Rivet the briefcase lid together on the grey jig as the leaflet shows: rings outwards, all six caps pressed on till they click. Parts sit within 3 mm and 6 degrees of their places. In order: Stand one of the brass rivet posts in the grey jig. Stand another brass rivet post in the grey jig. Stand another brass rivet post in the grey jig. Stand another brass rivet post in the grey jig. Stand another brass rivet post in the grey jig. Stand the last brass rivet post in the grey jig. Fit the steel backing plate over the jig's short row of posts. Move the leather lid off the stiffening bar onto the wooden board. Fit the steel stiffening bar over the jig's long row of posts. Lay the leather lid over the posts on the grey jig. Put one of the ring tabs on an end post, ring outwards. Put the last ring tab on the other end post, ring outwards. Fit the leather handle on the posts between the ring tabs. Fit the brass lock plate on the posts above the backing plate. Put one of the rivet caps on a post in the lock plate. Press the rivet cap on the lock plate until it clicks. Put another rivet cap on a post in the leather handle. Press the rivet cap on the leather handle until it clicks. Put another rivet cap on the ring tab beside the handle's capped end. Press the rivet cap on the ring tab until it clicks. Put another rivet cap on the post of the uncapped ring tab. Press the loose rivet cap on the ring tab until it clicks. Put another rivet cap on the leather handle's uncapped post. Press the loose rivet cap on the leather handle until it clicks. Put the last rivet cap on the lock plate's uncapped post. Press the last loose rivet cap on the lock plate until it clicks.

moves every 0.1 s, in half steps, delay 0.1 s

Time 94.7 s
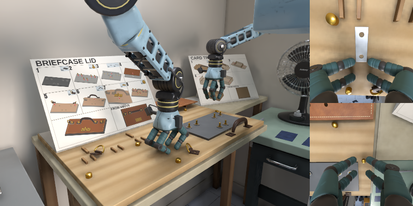C515 R567558487500600500574500567020t519482631i519518631m481518631r481482631e636475503 L509579393500600500572500570017t518516609i519483609m481483609r481517609e483476340

Lt500496501i500504501m500504501r500496501
Lt500496501i500504501m500504501r500496501
Lt500496501i500504501m500504501r500496501
Lt500499500i500500501m500505500r500495500
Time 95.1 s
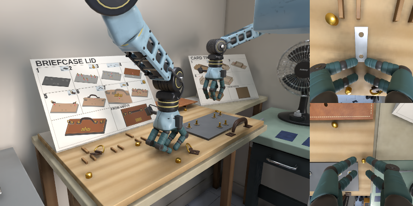C515 R567558487500600500574500567020t519482631i519518631m481518631r481482631e636475503 L509578393500600500572500570011t518513609i519486609m481487609r481513609e483476340

Lt500500499m500505500r500495500
Lm500505500r500495500
Lm500505500r500495500
Li500501500m500501500r500499500
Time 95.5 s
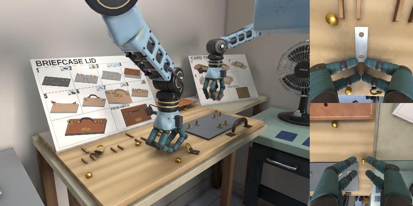C515 R567558487500600500574500567020t519482631i519518631m481518631r481482631e636475503 L509579393500600500572500570012t518514609i519486609m481493609r481507609e483476340

Lt500495497i500508495m500506495r500494495
Lt500490493i500515489m500513488r500487488
Lt500486489i500520483m500517482r500483482
Lm500516484r500484484
hold
Lm500515486r500485486
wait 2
L502498499
L502492499
L502488499
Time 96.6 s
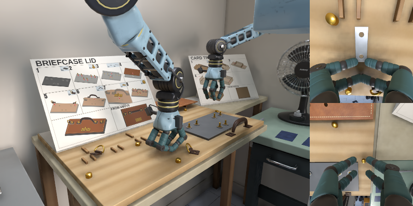C515 R567558487500600500574500567020t519482631i519518631m481518631r481482631e636475503 L509579393500600500572500570011t519513608i519486609m481495606r481505606e483476340

L503486501
L506482501500508500500i500521481
L511478505500518500500
L523476516500530500500t500488492i500522479
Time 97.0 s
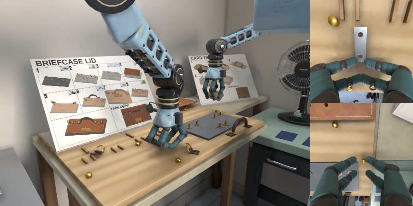C515 R567558487500600500574500567020t519482631i519518631m481518631r481482631e637475503 L510575393500600500574500567011t518511607i519485611m481495606r481505606e483474339

L534480525500540500500t500489493i500523477
L544484532500546500500
L549488536500548500500
L551490538500548500500
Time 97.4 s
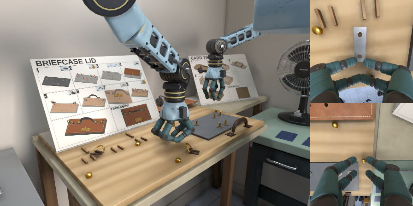C515 R567558487500600500574500567020t519482631i519518631m481518631r481482631e636475503 L517573398500600500589500546011t519511607i519484611m481495606r481505606e481476345

L551490538500548500500
L552490537502548499500t500490494i500523476
L552490537502548499500
L552490537502548499500e501508568
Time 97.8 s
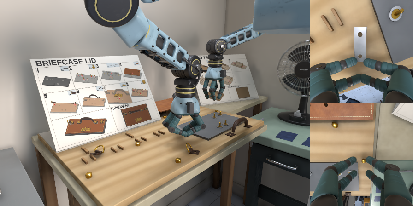C515 R567558487500600500574500567020t519482631i519518631m481518631r481482631e636475503 L524571404500600500598500522011t519512607i519485611m481495606r481505606e481478352

L552490537500548500500
L552490537500548500500
L549492536500548500500
L549492536502548499500
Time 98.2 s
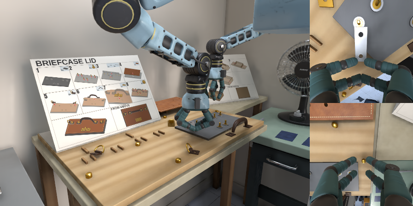C515 R567558487500600500574500567020t519482631i519518631m481518631r481482631e637475503 L534570412500600500599500489011t519513609i519486610m481495606r481505606e482481367

L552490537502548499500t500488491
L552490537502548499500
L552490537500548500500t500486489i500520479
L549490536500548500500t500485488i500519482
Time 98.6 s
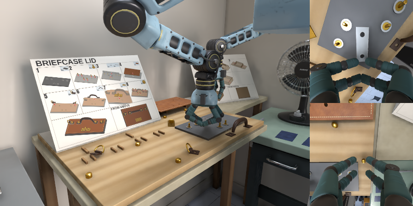C515 R567558487500600500574500567020t519482631i519518631m481518631r481482631e637475503 L542568418500600500593500464011t519515611i519488607m481495606r481505606e484482376

L549492536500548500500t500484486i500516486
L548498535502548499500t500483484i500513493
L547504533502546499500t500482482i500508499
L538512527502540499500t500481481i500506501
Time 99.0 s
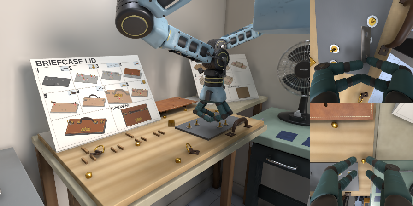C515 R567558487500600500574500567020t519482631i519518631m481518631r481482631e637475503 L551568425500600500577500436006t519517614i519495600m481495606r481505606e491482390

L528516519500530500500
L517516510500518500500t500481480i500505503
L509510503
L504504499t500481479i500505504
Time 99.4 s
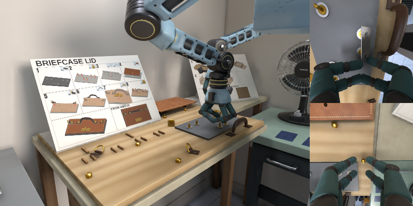C515 R567558487500600500574500567020t519482631i519518631m481518631r481482631e637475503 L555570428500600499567499426007t519517614i519494600m481495606r481505606e494484395

L502502499
Lt500481479i500505505
Lt500481479i500509500
Lt500487487i500522481
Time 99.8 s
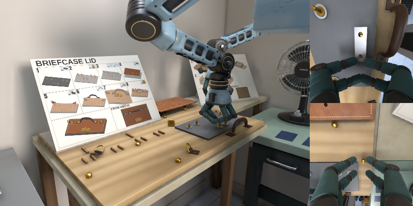C515 R567558487500600500574500567020t519482631i519518631m481518631r481482631e637475503 L555571428500600500567500426007t519506604i519482615m481495606r481505606e494484395

Lt500492494i500528471m500517485r500483485
Lt500494496i500529469m500518485r500482485
hold
L498500497
Lt500495498i500528469m500518483r500482483
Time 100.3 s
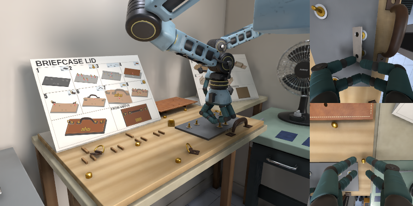C515 R567558487500600500574500567020t519482631i519518631m481518631r481482631e637475503 L555571428500600500567500426006t519505603i519482616m481495608r481504608e494484395

hold
L501498497i500528467r500482482
L501498497t500495499
hold
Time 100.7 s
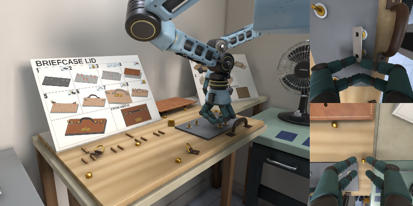C515 R567558487500600500574500567020t519482631i519518631m481518631r481482631e637475503 L555571428500600500567500426006t519505603i519482616m481495608r481504608e494484394

Lt500498502i500526471m500515486r500485486
L501498497t500500504i500524474m500513489r500487489
Lt500502505i500522476m500511491r500489491
L501496497i500521477m500510492r500490492
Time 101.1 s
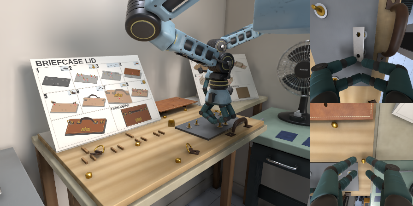C515 R567558487500600500574500567020t519482631i519518631m481518631r481482631e637475503 L555570428500600500567500426011t519512611i519486612m481495608r481505608e494484394

Lt500493496i500516483m500509493r500491493
Lt500488492i500509493m500509494
Lt500488490i500501504m500508494r500492494
Lt500495495i500498507m500509494r500491494
